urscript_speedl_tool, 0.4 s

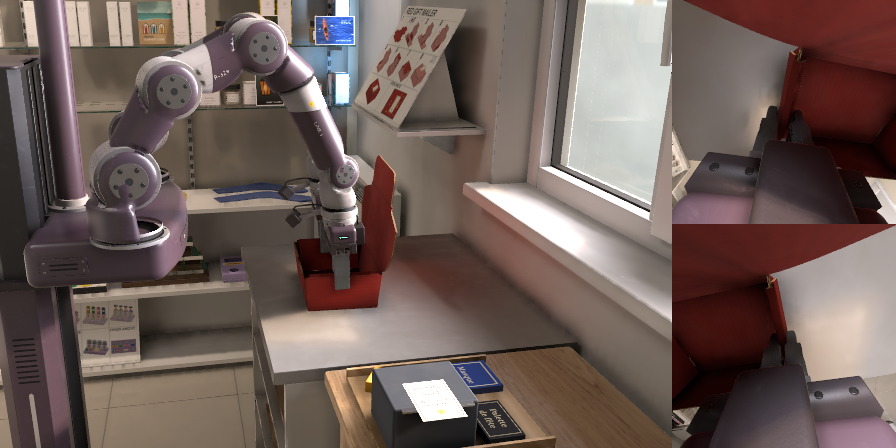R 15 537 1277, 4 100 1, 14 0 -99, 9. L -17 533 1474, 3 100 0, 14 0 -99, 20. Base. Camera 598, 0 31 95, 100 -1 0

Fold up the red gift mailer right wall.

speedl(in_tool([0.000, 0.000, 0.000, 0.00, 0.00, 0.00]), a=5) # right
rq_move(254) # right
speedl(in_tool([-0.002, 0.000, -0.008, 0.00, 0.00, 0.00]), a=5) # left
rq_move(202) # left
set_base([0.000, 0.000, 0.000])
